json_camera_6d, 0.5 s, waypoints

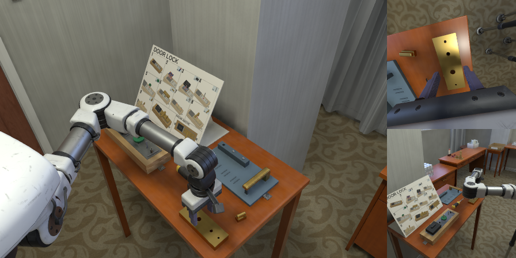R 26 253 930, 3 76 65, -75 45 -49, 57. Base. Camera 865, -4 -76 -65
{"arm": {"position": [0.026, 0.253, 0.930], "rotation": [0.666, 0.469, -0.580, -0.745, 0.451, -0.492], "gripper": 0.057}, "base": [0.000, 0.000, 0.000]}

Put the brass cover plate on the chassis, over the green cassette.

{"arm": {"position": [0.029, 0.287, 0.959], "rotation": [0.668, 0.466, -0.580, -0.743, 0.453, -0.492], "gripper": 0.072}, "base": [0.000, 0.000, 0.000]}
